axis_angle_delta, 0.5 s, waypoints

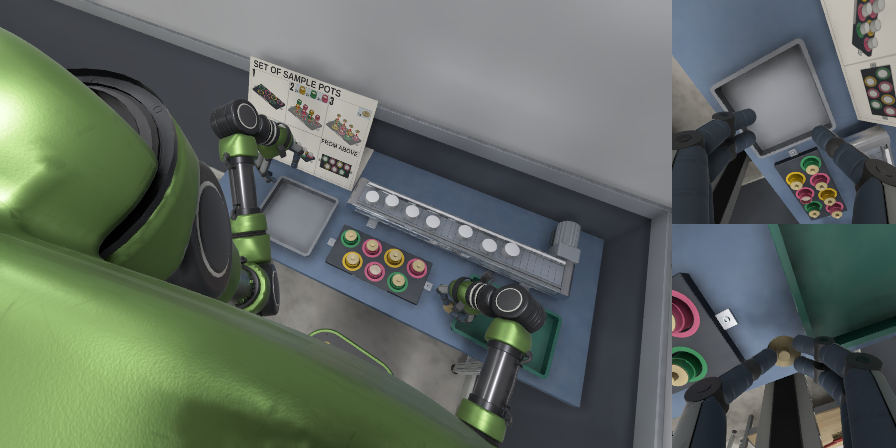R 385 -132 75, 0 -1 -100, -21 -98 1, 15, tips 0 -15 143, 12 16 146, -12 16 146. L 426 431 203, -1 0 -100, 91 -42 0, 53, tips 0 35 145, 12 -34 147, -12 -35 146. Base. Camera 83 34 928, 36 23 -91, 55 -84 0

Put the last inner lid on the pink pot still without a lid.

right position: -0.8 16.7 1.0; rotation: 0.13 -0.06 0.99 5.5; gripper: 0.0; thumb: 0.0 0.8 -0.3; index: 0.0 -0.6 -0.2; middle: 0.0 -0.6 -0.2
left position: 0.0 0.0 0.0; rotation: -0.97 -0.26 -0.03 0.1; gripper: 5.3; thumb: 0.0 0.0 0.0; index: 0.0 -0.1 0.0; middle: 0.0 -0.1 0.0
base: 0.0 0.0 0.0
